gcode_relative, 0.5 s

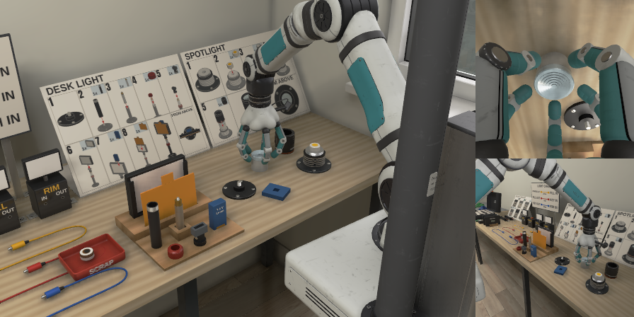R 657 -83 48, 0 0 -100, -61 79 0, 60, tips 0 -38 146, 36 -12 146, 23 31 147, -23 31 146, -36 -12 146. Base. Camera -423 683 753, 74 -47 -48, -55 -84 -2

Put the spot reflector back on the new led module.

G91 G1 X-0.1 Y0.2 Z-16.5 A0.0 B0.0 C0.0 S60.6
